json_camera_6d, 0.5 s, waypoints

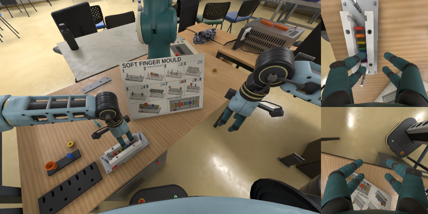R 248 45 448, 0 61 80, -59 64 -49, 48, tips 19 -32 131, 19 32 131, -19 32 131, -19 -32 131. L -164 131 550, -1 61 79, -61 -63 48, 38, tips 19 28 131, 19 -27 131, -19 -27 131, -19 26 131. Base. Camera 591, 0 -61 -79
{"right": {"position": [0.248, 0.045, 0.448], "rotation": [0.807, 0.471, -0.357, -0.591, 0.642, -0.489], "gripper": 0.048, "thumb": [0.019, -0.032, 0.131], "index": [0.019, 0.032, 0.131], "middle": [-0.019, 0.032, 0.131], "ring": [-0.019, -0.032, 0.131]}, "left": {"position": [-0.164, 0.131, 0.550], "rotation": [-0.796, 0.478, -0.373, -0.606, -0.634, 0.481], "gripper": 0.038, "thumb": [0.019, 0.028, 0.131], "index": [0.019, -0.027, 0.131], "middle": [-0.019, -0.027, 0.131], "ring": [-0.019, 0.026, 0.131]}, "base": [0.000, 0.000, 0.000]}

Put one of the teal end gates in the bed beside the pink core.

{"right": {"position": [0.247, 0.045, 0.448], "rotation": [0.807, 0.471, -0.357, -0.591, 0.642, -0.488], "gripper": 0.048, "thumb": [0.019, -0.032, 0.131], "index": [0.019, 0.032, 0.131], "middle": [-0.019, 0.032, 0.131], "ring": [-0.019, -0.032, 0.131]}, "left": {"position": [-0.323, 0.043, 0.616], "rotation": [-0.666, 0.680, -0.306, -0.736, -0.535, 0.414], "gripper": 0.047, "thumb": [0.019, 0.032, 0.131], "index": [0.019, -0.032, 0.131], "middle": [-0.019, -0.032, 0.130], "ring": [-0.019, 0.032, 0.131]}, "base": [0.000, 0.000, 0.000]}
